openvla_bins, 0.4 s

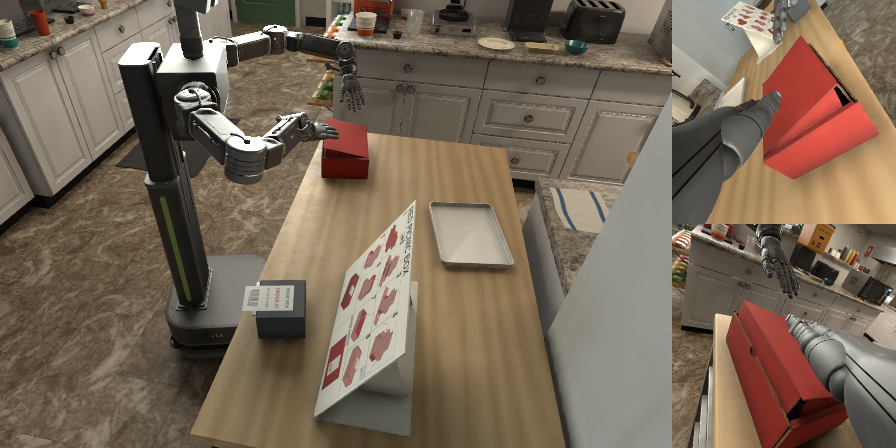R -75 -265 1513, -11 48 87, 71 -58 40, 25, tips 47 87 62, 23 121 81, 4 128 85, -15 121 82, -33 103 72. L 46 -453 1746, 0 84 55, -17 -54 82, 24, tips 47 -87 62, 22 -121 81, 4 -126 89, -15 -122 82, -34 -103 71. Base. Camera 1757, 3 -77 -63

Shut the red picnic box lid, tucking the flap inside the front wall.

122 107 147 142 122 160 78 128 128 128 128 128 128 128 128 128 128 128 128 128 128 128 128 128 128 128 128 128 78 128 128 128 128 128 128 128 128 129 128 128 128 128 128 128 128 128 128
